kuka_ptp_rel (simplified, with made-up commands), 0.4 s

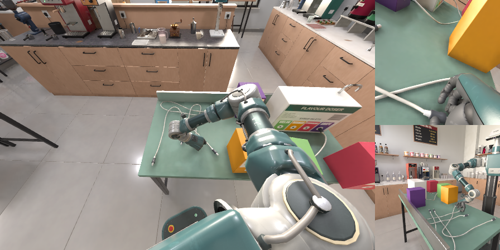R joints 75 35 -119 93 -109 92 14, 441 -231 8, 14 -8 -99, -55 -84 -1, 13, tips 17 27 107, 18 67 107, 7 44 73, -10 40 64, -21 39 58. Torso joints 833. Base. Camera 122 -34 687, 56 -24 -80, -40 -92 0

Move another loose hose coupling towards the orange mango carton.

PTP_REL {A1 0.22, A2 -1.20, A3 -2.35, A4 1.53, A5 -4.90, A6 -1.14, A7 -3.87}
GRIP(13.1)
SET_middle({middle_x 0.0, middle_y -0.2, middle_z 1.1})
SET_ring({ring_x 0.0, ring_y 0.1, ring_z 1.2})
SET_little({little_x -0.4, little_y -0.1, little_z 2.1})
